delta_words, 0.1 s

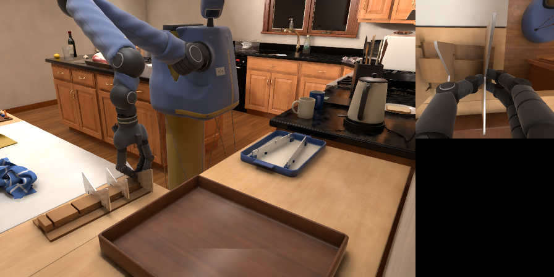R -229 480 857, 5 100 5, 67 -7 74, 0, tips 0 -11 176, 15 9 177, -15 9 178. Base. Camera 537, 0 38 92, 100 -1 0

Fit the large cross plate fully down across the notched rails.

R up 24 tipaway 0 open 1t500527485i500479489m500478488 B500500500
